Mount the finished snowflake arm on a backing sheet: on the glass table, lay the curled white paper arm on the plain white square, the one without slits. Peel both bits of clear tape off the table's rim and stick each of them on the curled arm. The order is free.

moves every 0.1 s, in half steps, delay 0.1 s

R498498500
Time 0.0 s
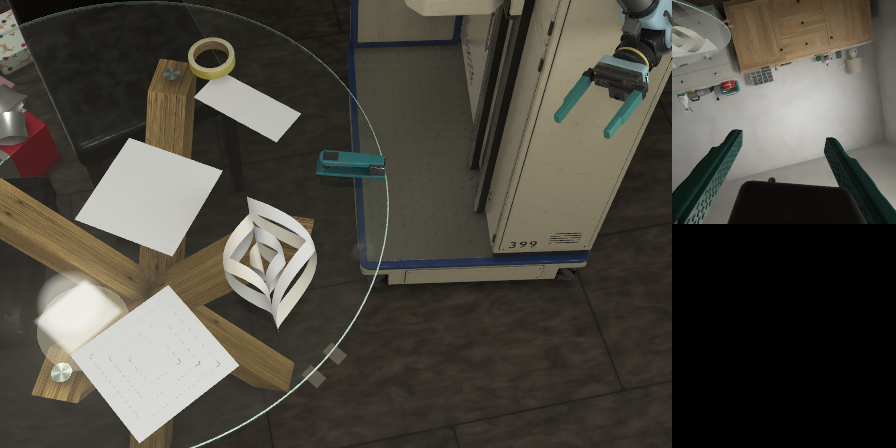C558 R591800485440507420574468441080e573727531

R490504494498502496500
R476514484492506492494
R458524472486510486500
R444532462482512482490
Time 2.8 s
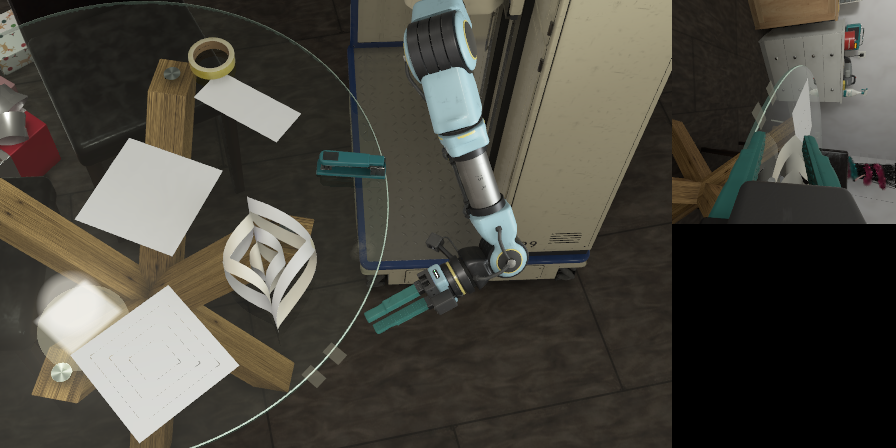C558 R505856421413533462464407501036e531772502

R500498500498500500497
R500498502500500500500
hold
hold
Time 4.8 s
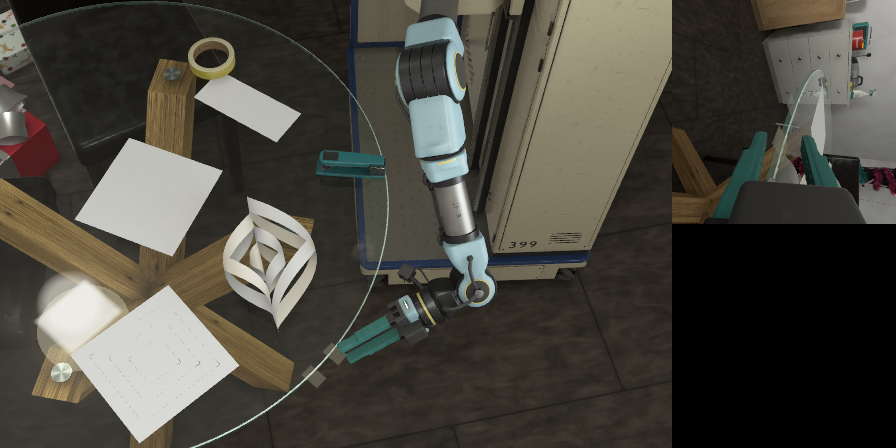C558 R492869413414533462464407502033e528788500

R494500498
R500498500
R500498500500500500467
hold
R500498502
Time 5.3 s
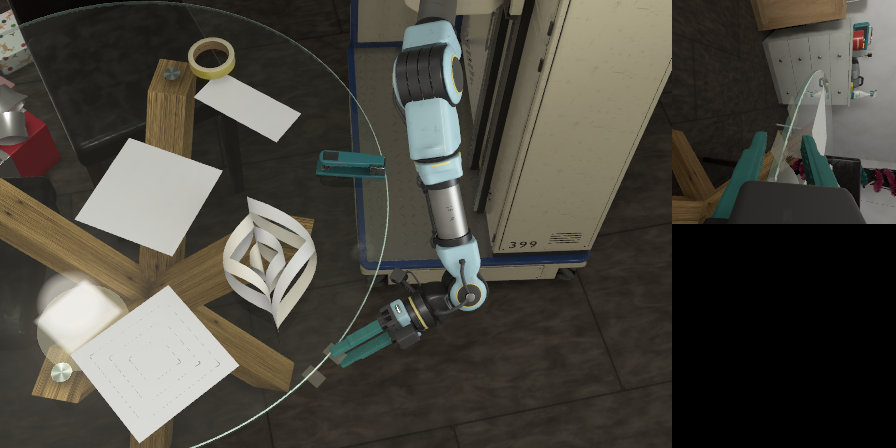C558 R491870412414533461464407502033e528788500

hold
hold
hold
hold
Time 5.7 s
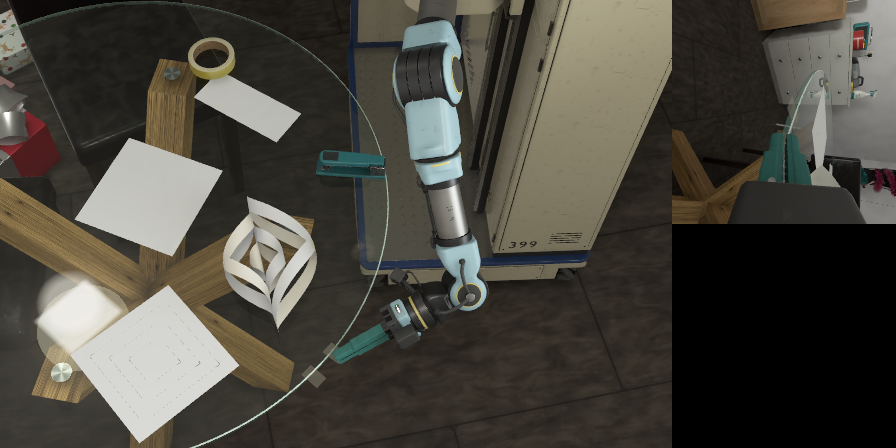C558 R491870412414533461464407502001e528788500

hold
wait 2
R496486504e488492502
R494474506
R492464508500500498500
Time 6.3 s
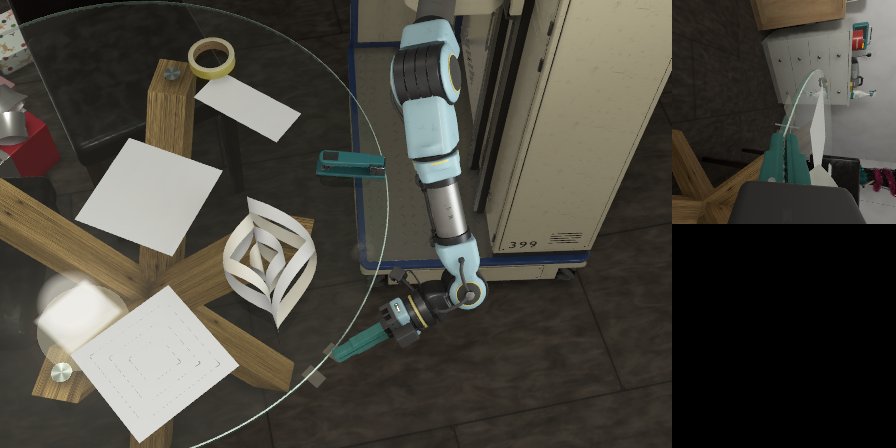C558 R490868413414533461464407502001e526786500

R492456508498500496500
R484440512494500492500
R480428514494498488500
R472424520494498488500
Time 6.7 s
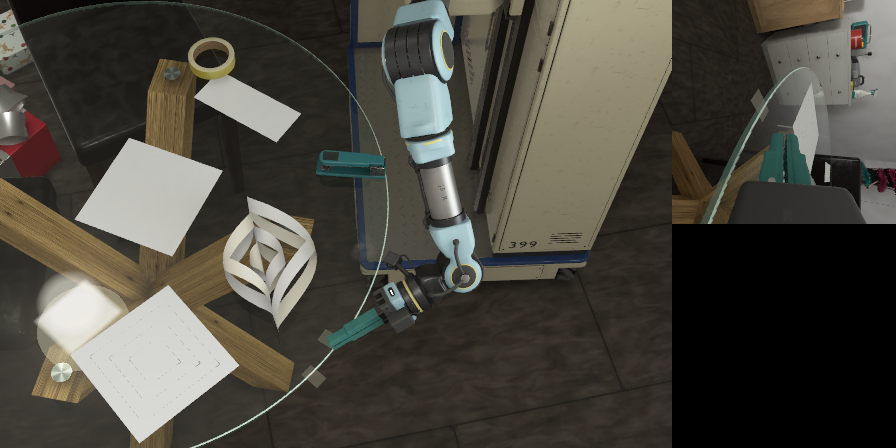C558 R487856415416536460459409504001e521772504

R464430526492500486500e452420538
R452444536490500484500e442428544
R442460544490500484500
R434478550490498484500
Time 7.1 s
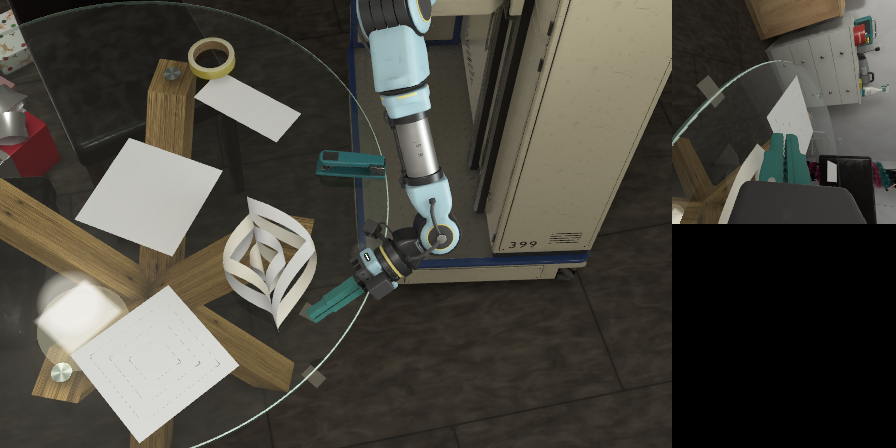C558 R477844423421542456449415510001e510756513

R428490555490498482500
R424494559490498482500
R426494557490498482500e436464558
R432494552492500484500e440470558
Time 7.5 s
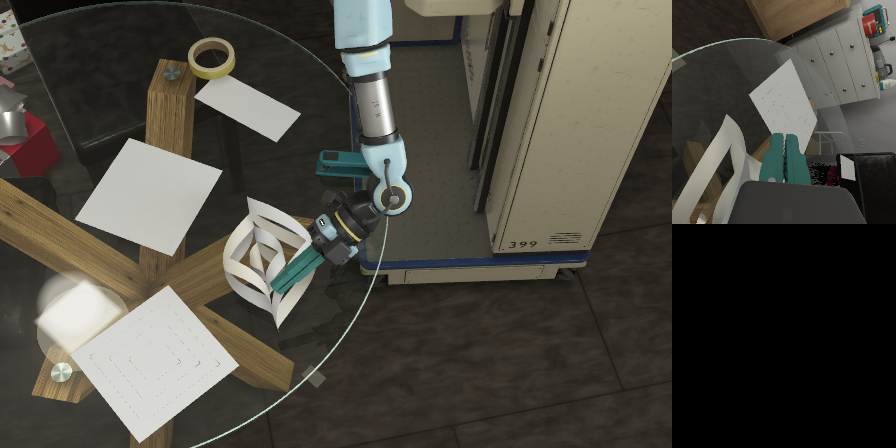C558 R461842435427549452438423515001e497746525

R440494546492500486500e452476552
R454496536494498490500
R466496526496500492500
R484498514
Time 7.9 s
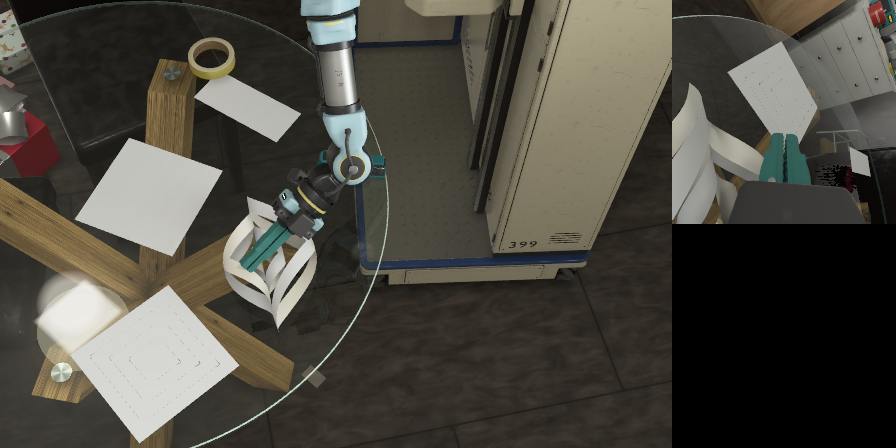C558 R451842442431552449433428518001e490742533

hold
hold
hold
R498514502
R498530502
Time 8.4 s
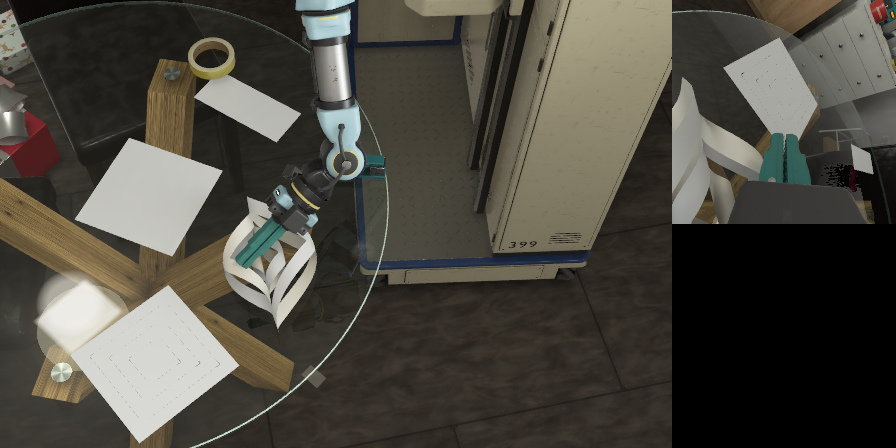C558 R450842443432553449432429518001e488741535

R498534502498498500500
R500528500
R502526500500500500500
R504520498500500500512
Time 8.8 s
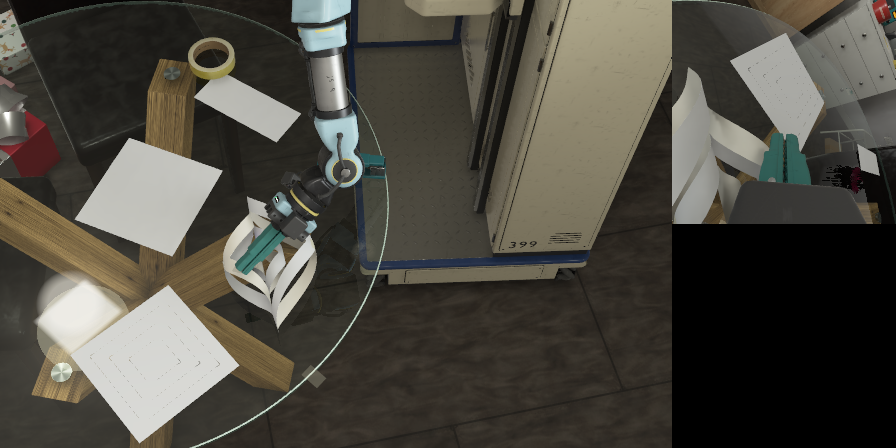C558 R450849443432552448432429518001e486747532

R498506502
R494494504
R496490502
R500494500
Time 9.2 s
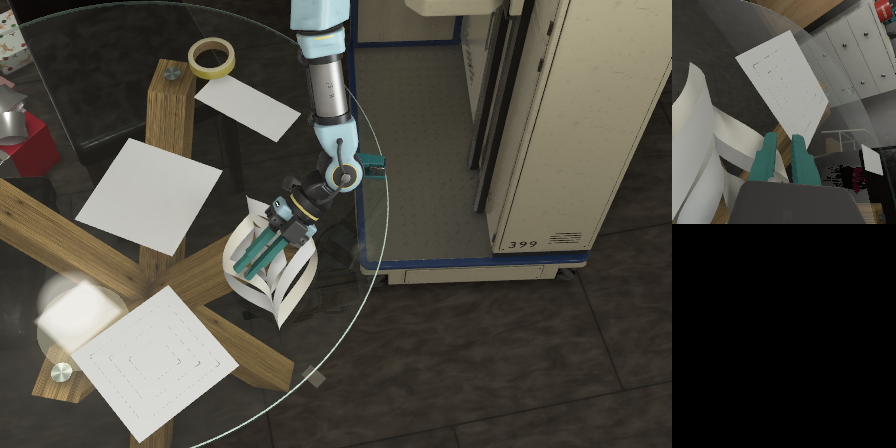C558 R449851443432552448432429518013e486748532

R504488496
R510480490
R512474488
R510474490
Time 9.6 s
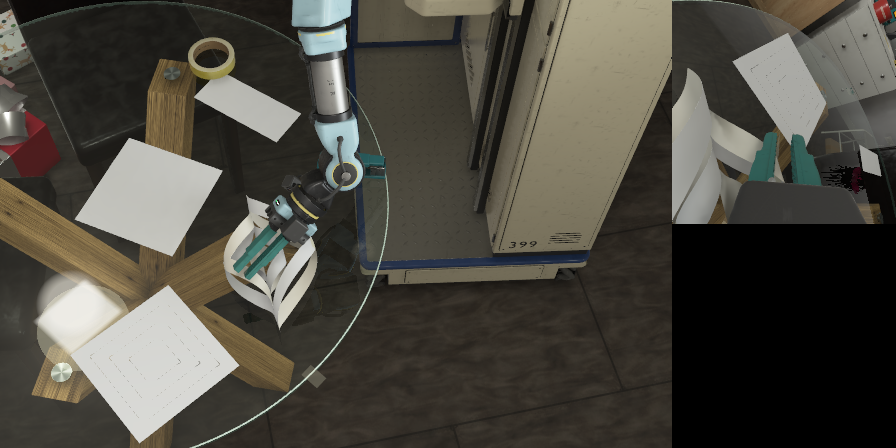C558 R451848442432552448432429518013e487746532

R506474498
R504478506
R498484514
R492494516
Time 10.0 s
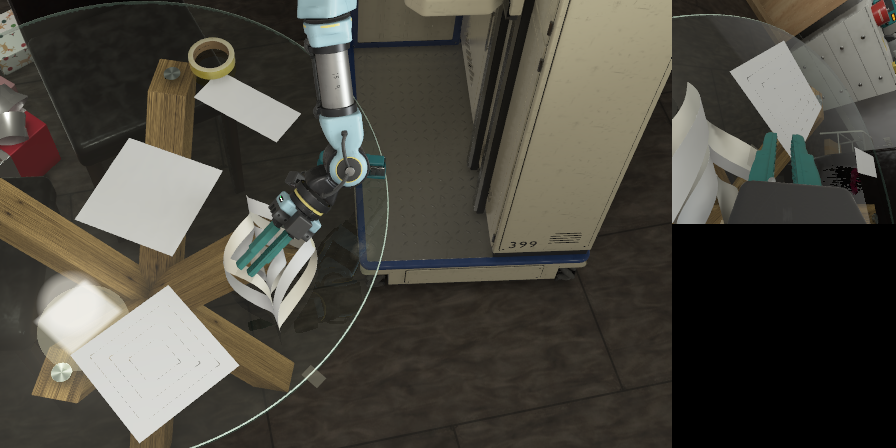C558 R452843442432552448432429518013e489742534

R488512514
R488528510
R494534504
R500534502
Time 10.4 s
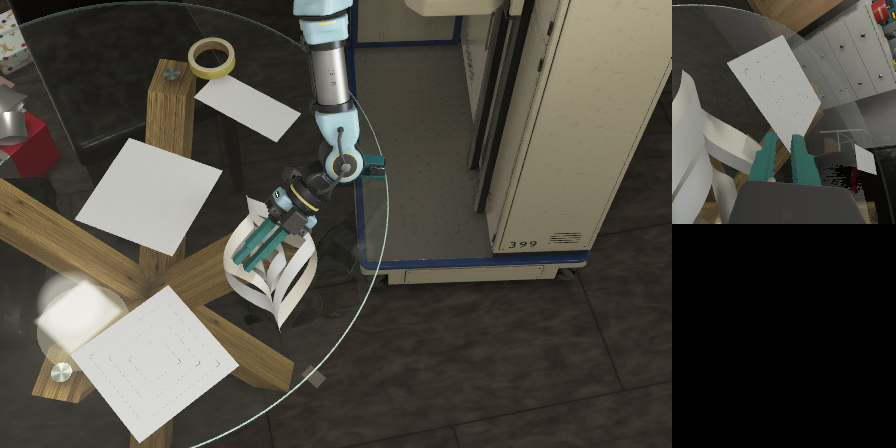C558 R449847444432553449432429518013e486745534

R504530500
R504524500
R502514500
hold
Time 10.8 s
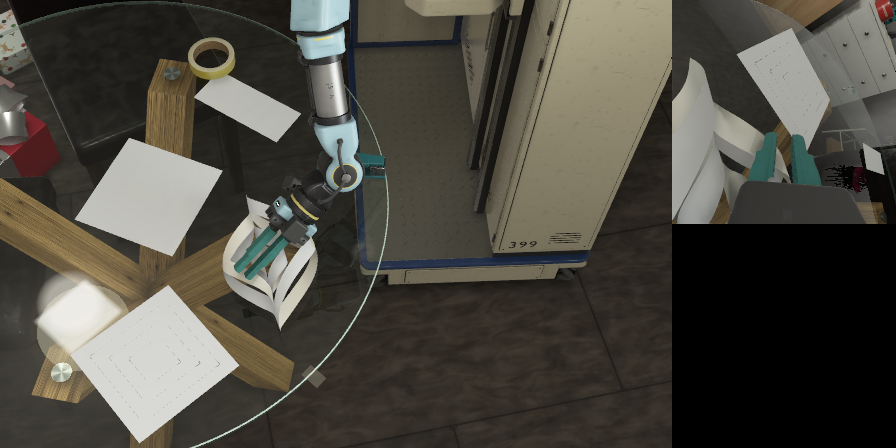C558 R450853444432553449431429518013e485749532

R500498500
hold
R502494502
R504476504
R506458504
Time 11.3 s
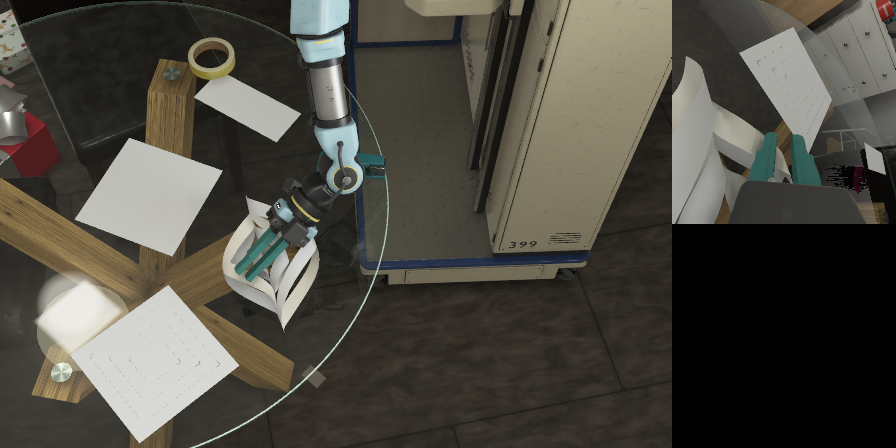C558 R450853444432553449432429518013e486748532

R512448500
R522450492502502504504
R542468474506502510500
R558490456510502514503
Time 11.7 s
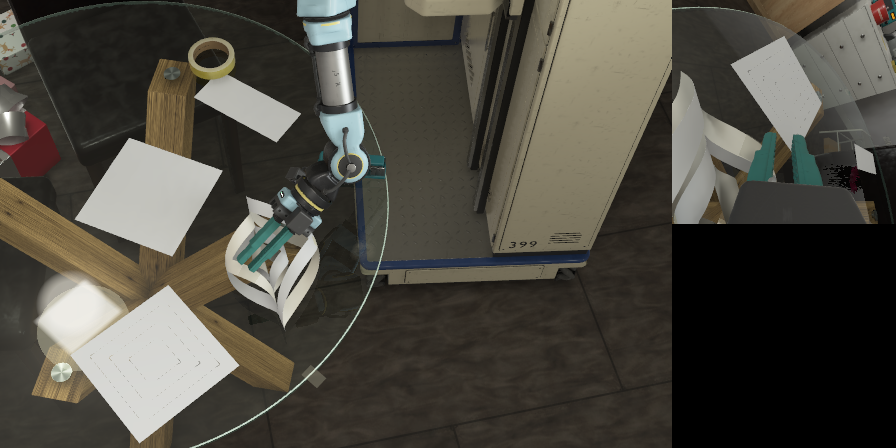C558 R454842443431551449433428518017e492742531

R568506444510504516500
R572510439510504518504e556548434
R574512439512504518500e558554436
R574512439512504518504
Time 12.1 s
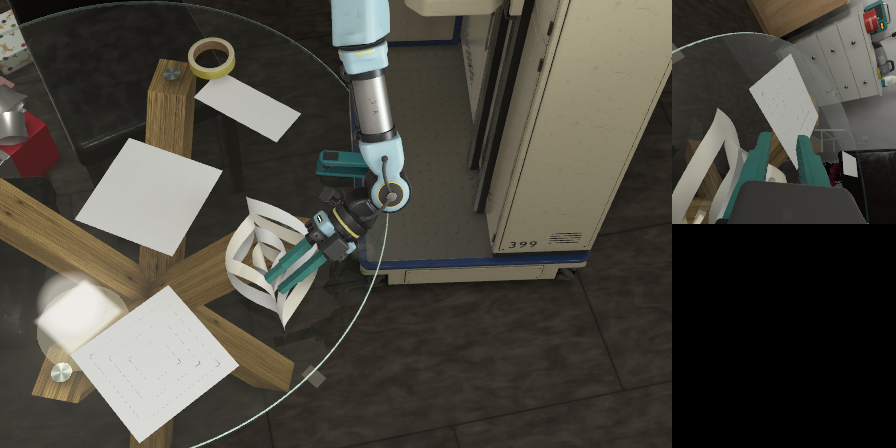C558 R468844430424547455443419513024e504751518

R576512439510502520500
R574512439510502520504
R572512439510502518500
R566516442510504516500
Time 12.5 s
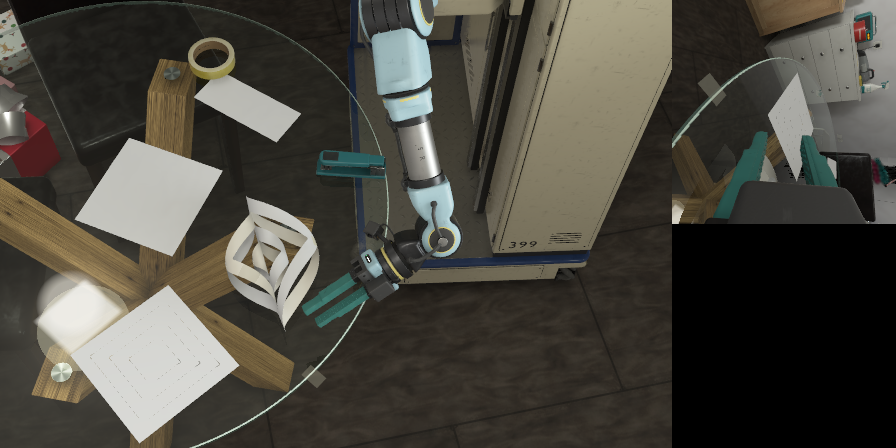C558 R483846418418540460453412508032e516762508

R548526452508502514500
R528540464506500510500e538580476
R502554476502500506500e518578484
R486566484e508574490
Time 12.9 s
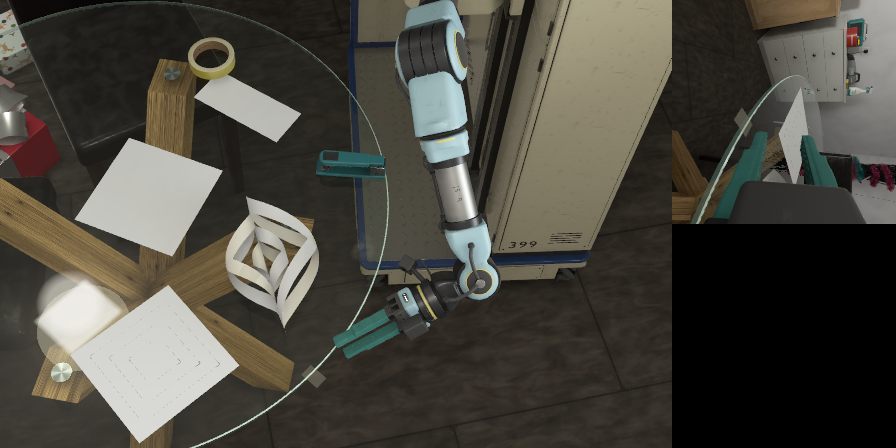C558 R493854407413534464463407503032e530783500

R478560488e502566492
R474550490
R470534490
R468522488
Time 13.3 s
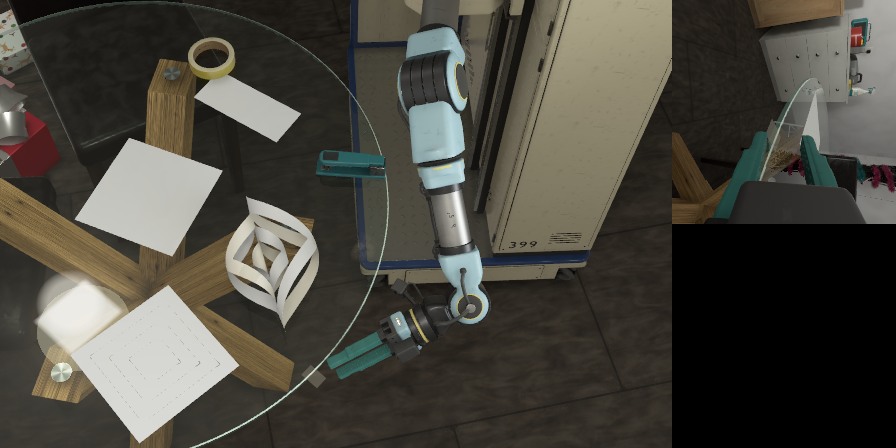C558 R488867404413533464464407503032e530796499

R470514488
R472512490
R482504494
hold
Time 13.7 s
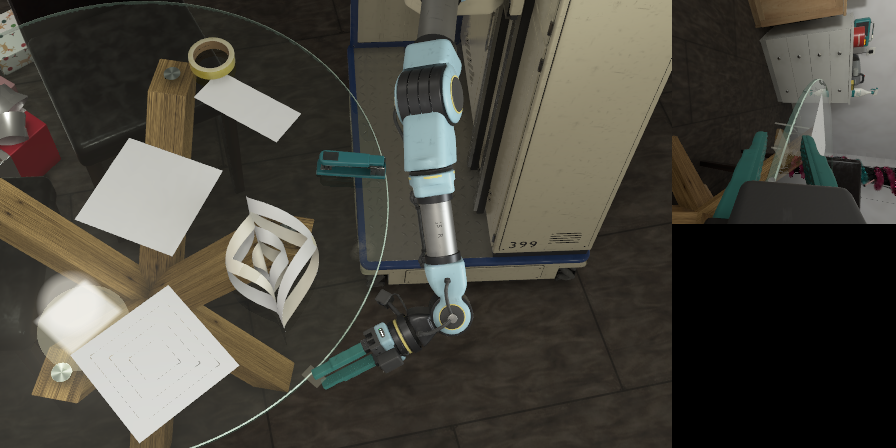C558 R482870401413533464464407503032e529801499

R500496500
R500496500500500500468
hold
hold
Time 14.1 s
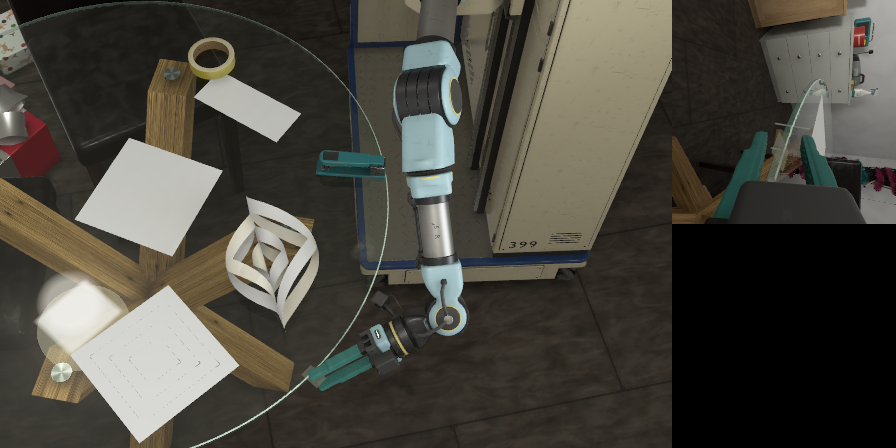C558 R482870401413533464464407503028e529801499

hold
R500498502
hold
hold
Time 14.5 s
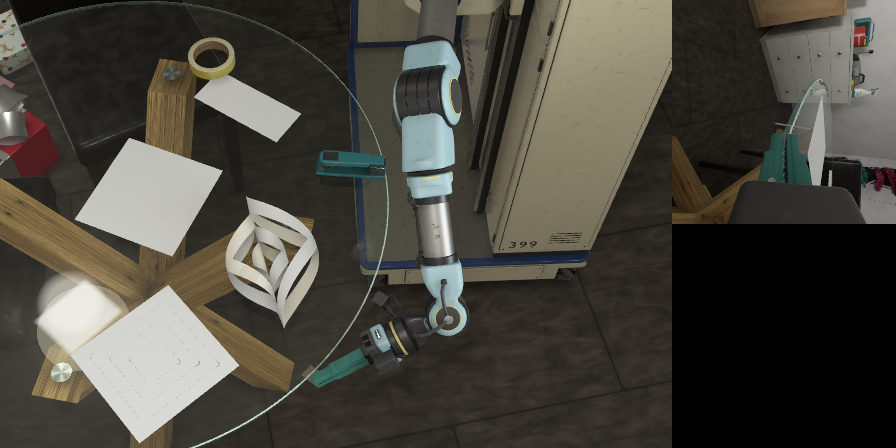C558 R482870401413533464463407503001e529801499

hold
R496486504
R494472508
R492460512498500498500
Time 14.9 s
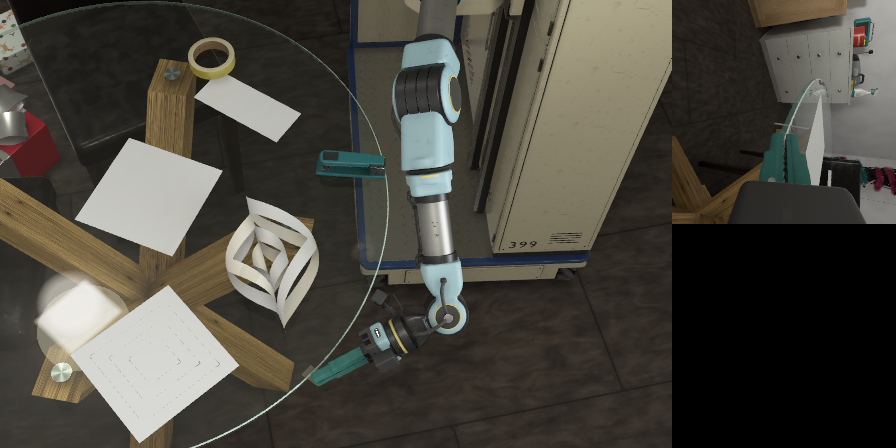C558 R481867402413533464464407503001e527797499

R494450518496498494500
R494432526496498492500e460404516
R492416534494498490500e456390524
R490418542492498488500e456386534
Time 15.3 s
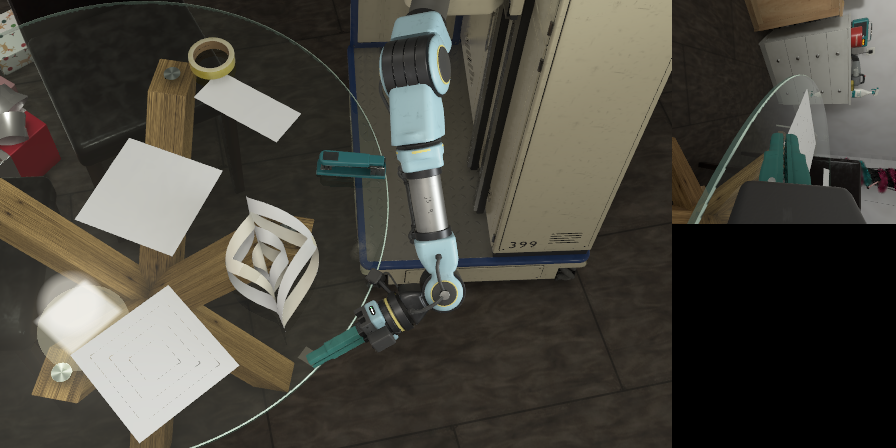C558 R480856406415536462460409505001e522784501

R488426554492500486500e456390542
R484444568494500486500
R481460580494498486500
R479478590492498486500
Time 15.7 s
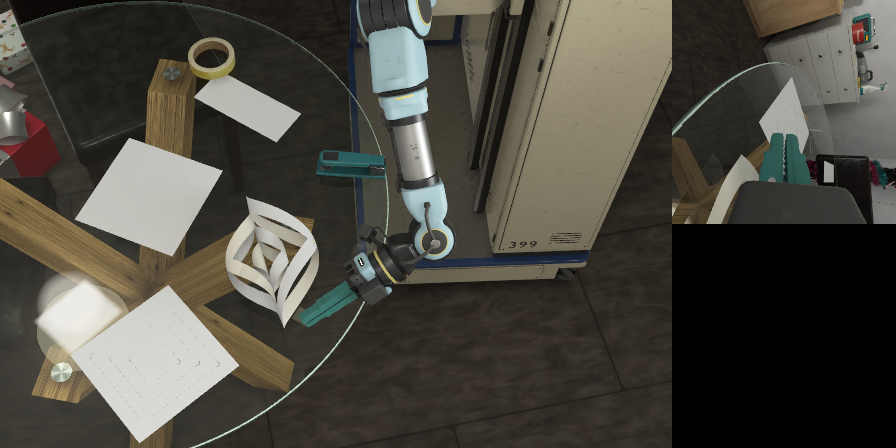C558 R476842421420542458450414509001e511755513

R477490598492498486500e454428560
R477496602492498486500e452438562
R475496604492498486500
R475496602492498486500
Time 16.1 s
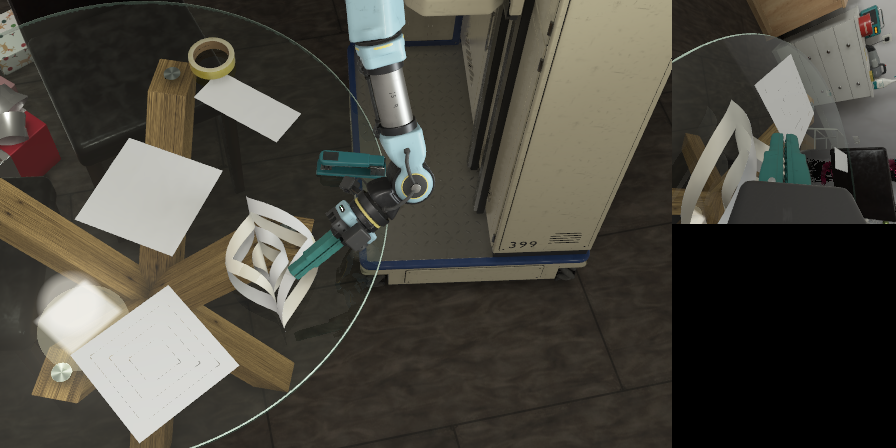C558 R472840440425547454442419513001e504744523

R477496602492498486500
R479496594492498486500
R481496586494498488500
R482496568496500490500
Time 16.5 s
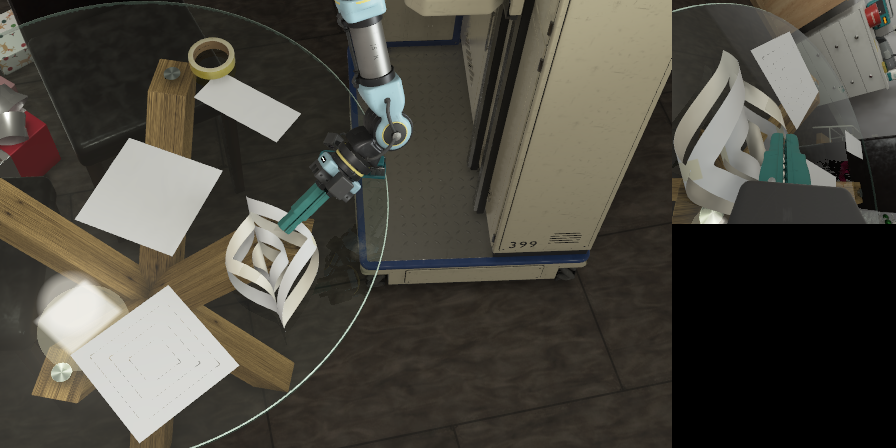C558 R467840462430551449434426516001e496732537

R488496546496500494500
R494498524498500496500
hold
hold
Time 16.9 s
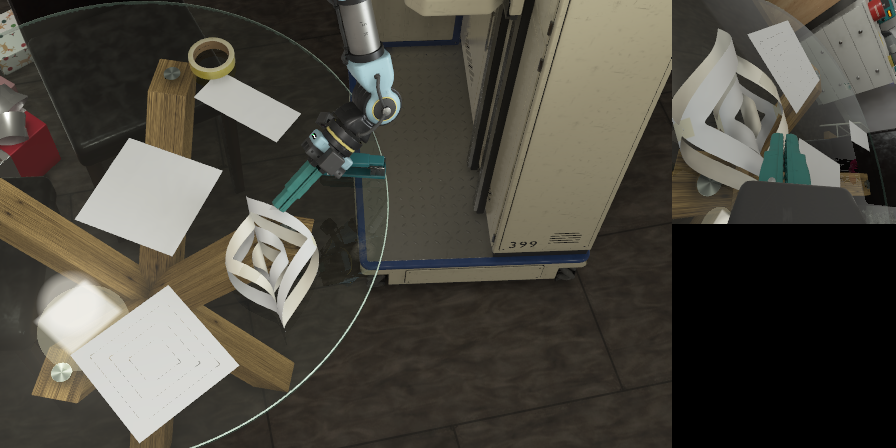C558 R465840470433553448431430517001e493728544

hold
hold
R504516502500496500500
R506532504500492500500
R504534504
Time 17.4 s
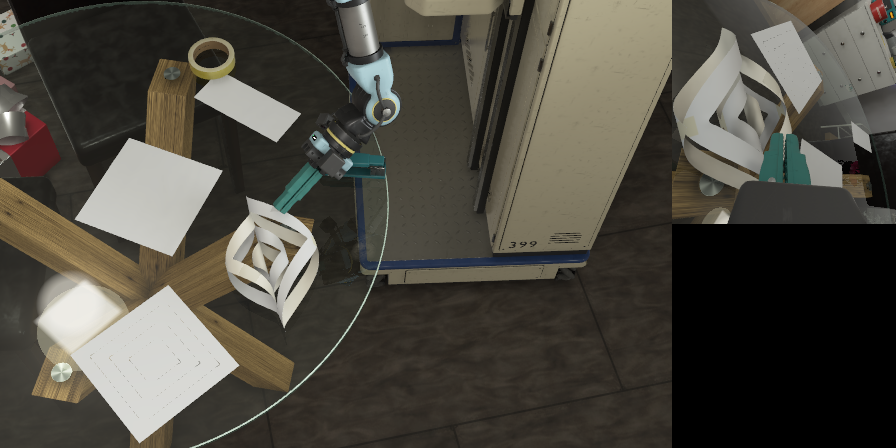C558 R466843470434553446431430515001e491730543

R502528502498498500500
R504526500
R502520502500498500512
R498508502
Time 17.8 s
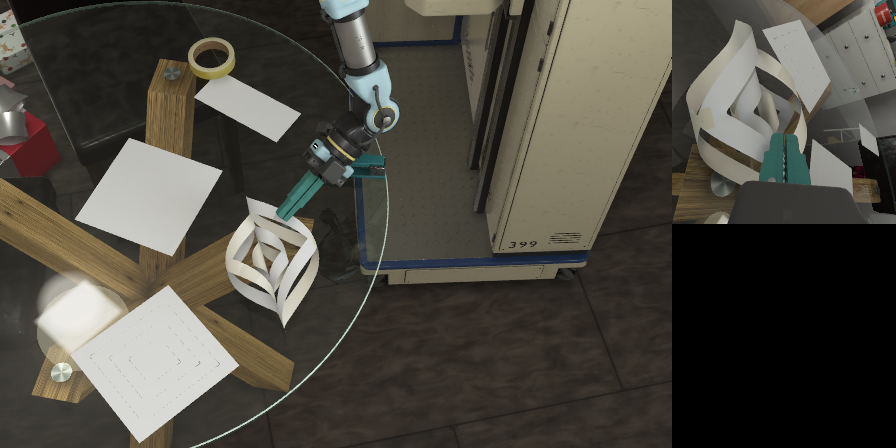C558 R466849471435553445431430515004e488735540

R494494502500500500500
hold
R500492500
R504488496
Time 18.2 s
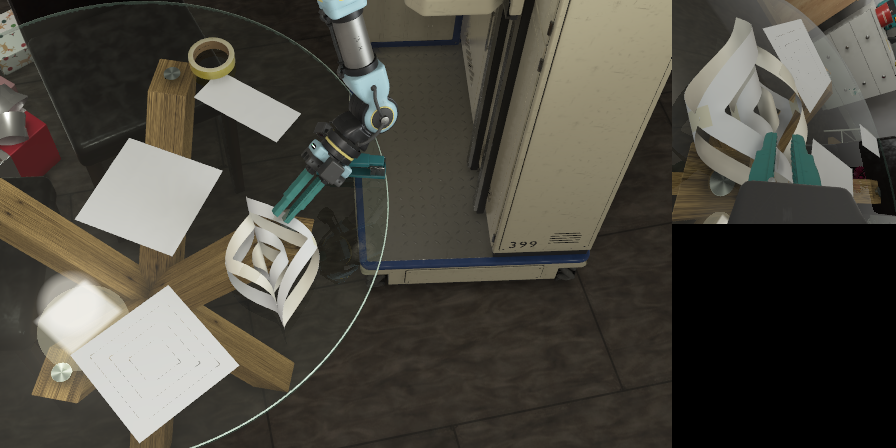C558 R465848471435553445431430515013e488735541

R510480492
R512476490
R510474490
R506474498
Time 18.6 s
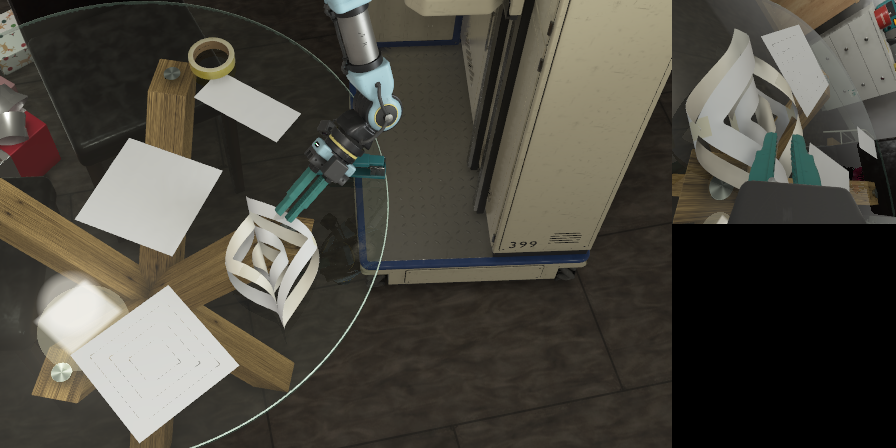C558 R467844469435552445431429515013e491732542

R504478506
R498484512
R492496514
R488514512
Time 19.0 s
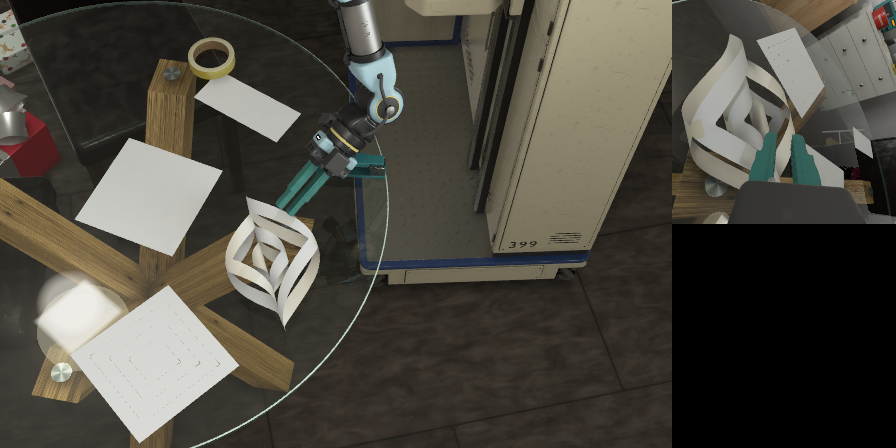C558 R467841470435553445431430515013e493729544

R488528508
R494534504
R498534502
R502532502
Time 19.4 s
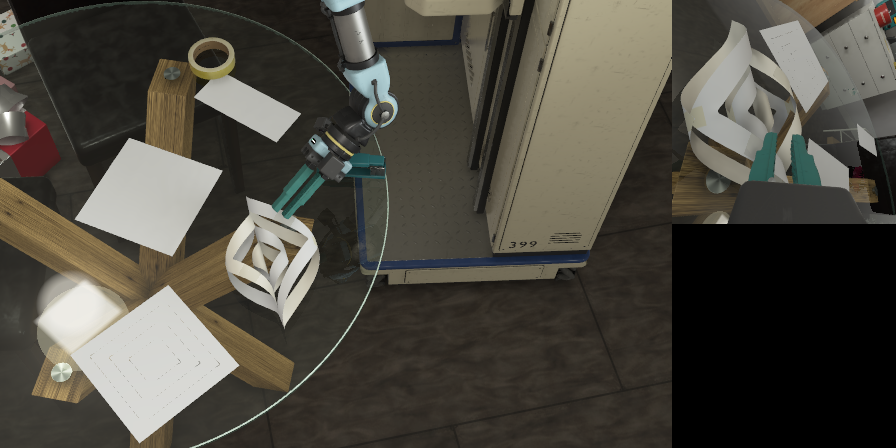C558 R465847471435553445430430515013e489732543

R504524500
R504514500
hold
hold
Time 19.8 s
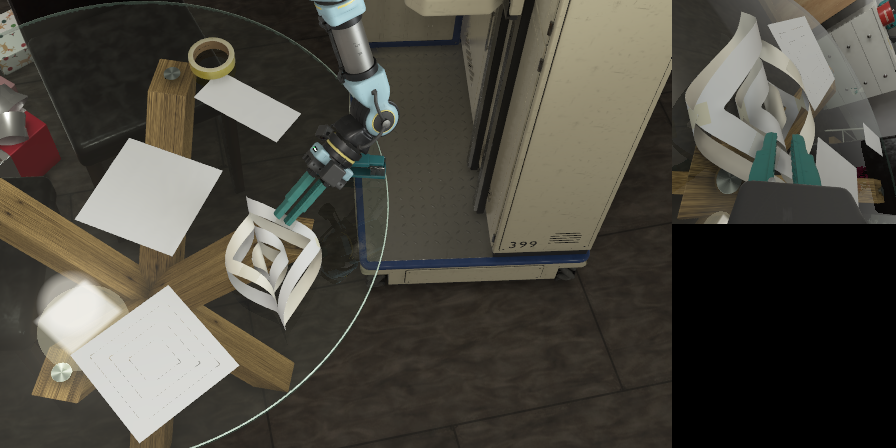C558 R466852471435553445431429515013e487738539

hold
R502476502
R504456504
R506446504500500498500
R506454498502498492509
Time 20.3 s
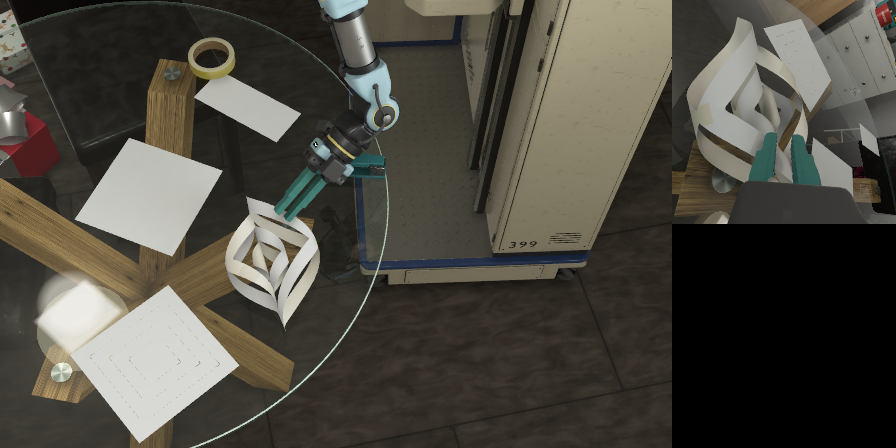C558 R467846472435553445430430515013e490731544

R500476484502494484500
R496500472502490476515
R492510468502488470500
R492508466504486468511
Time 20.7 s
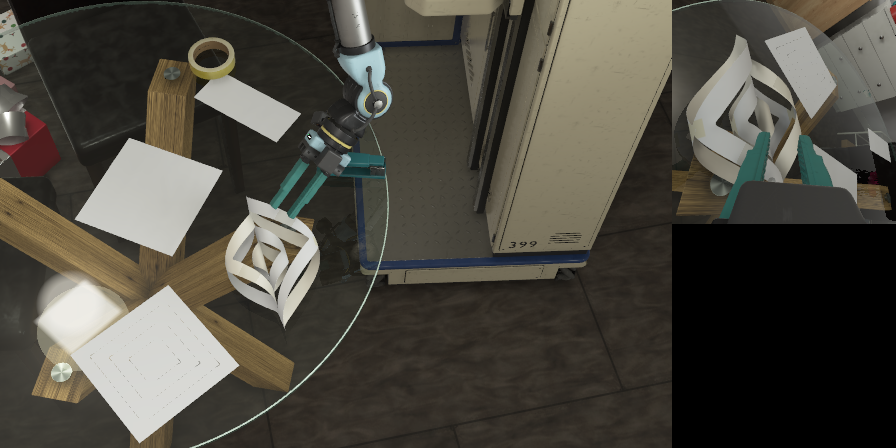C558 R466842469444560443423437511031e490727549

R492506470504484468500
R492504476506484468511
R490504484508484470500
R490502490508482470512
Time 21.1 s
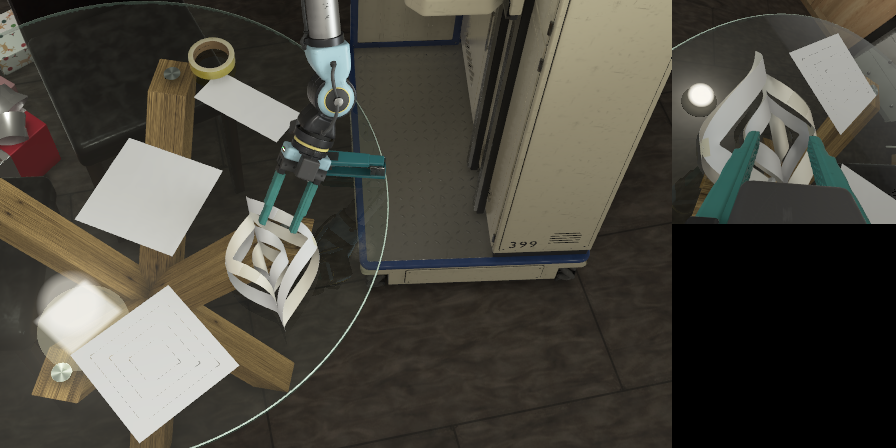C558 R464844462469574441408460498052e486726555

R490502500510482470500
R490500508512484472510
R490500514512484474500
R490500520510486478504
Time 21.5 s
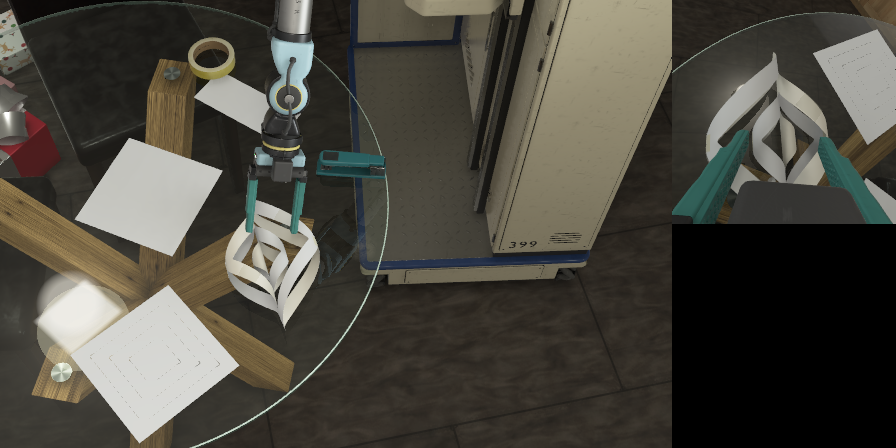C558 R462844462493583445403481484071e490725552

R492500520508490482500
R494500516508492488500
hold
hold
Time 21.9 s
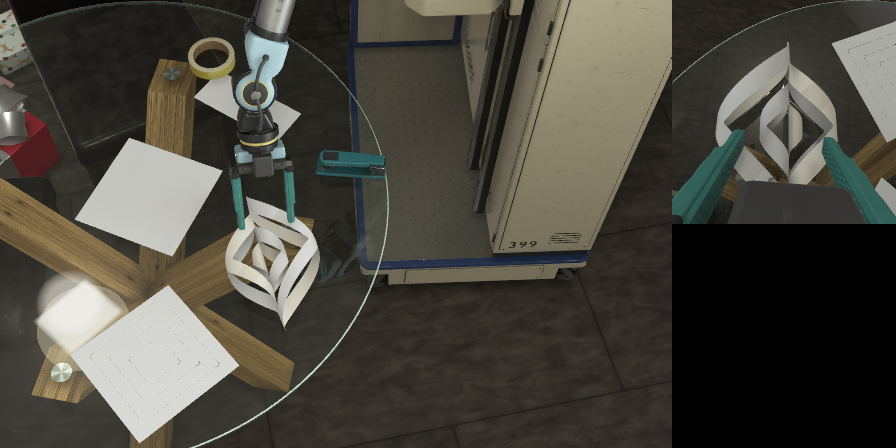C558 R460844466506586450403493476075e490726550

hold
R502514492
R506532484e480524488
R508544478
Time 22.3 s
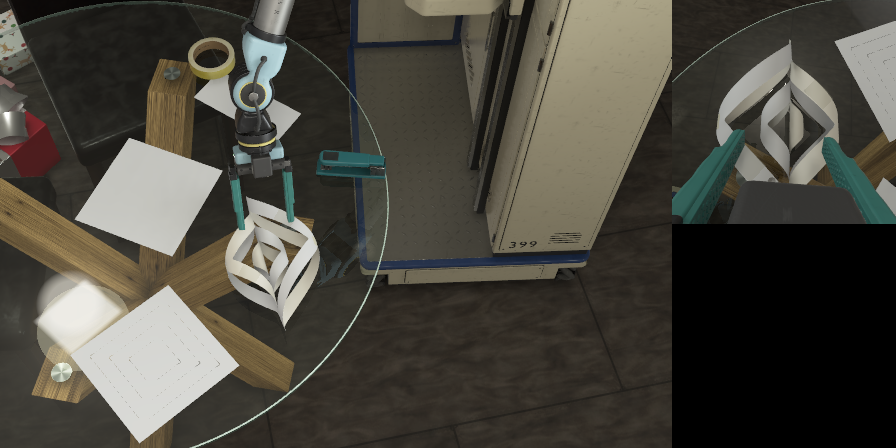C558 R460846465506586450403493476075e490727549

R506548476
R508550472
R504548472498500502500
R502542476
